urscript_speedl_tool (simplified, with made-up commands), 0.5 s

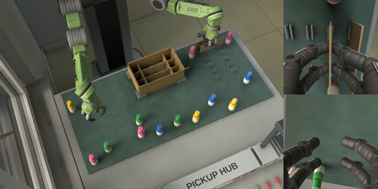R -298 1491 685, 0 100 0, 78 0 62, 31, tips 19 -23 146, 18 23 147, -18 23 146, -18 -24 147. L 314 1557 1144, 0 100 0, -38 0 93, 0, tips 18 5 146, 18 -7 145, -18 -7 146, -18 6 145. Base. Camera 1647, -4 88 47, 100 4 0

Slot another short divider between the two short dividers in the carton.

right: speedl(in_tool([0.000, 0.000, 0.000, 0.00, 0.00, 0.00]), a=5)
right: rq_move(192)
right: set_thumb([0.000, 0.000, 0.000])
right: set_index([0.000, 0.000, 0.000])
right: set_middle([0.000, 0.000, 0.000])
right: set_ring([0.000, 0.000, 0.000])
left: speedl(in_tool([0.066, -0.012, -0.186, 0.00, 0.00, 0.48]), a=5)
left: rq_move(255)
left: set_thumb([0.000, 0.000, 0.000])
left: set_index([0.000, 0.000, 0.000])
left: set_middle([0.000, 0.000, 0.000])
left: set_ring([0.000, 0.000, 0.000])
set_base([0.000, 0.000, 0.000])
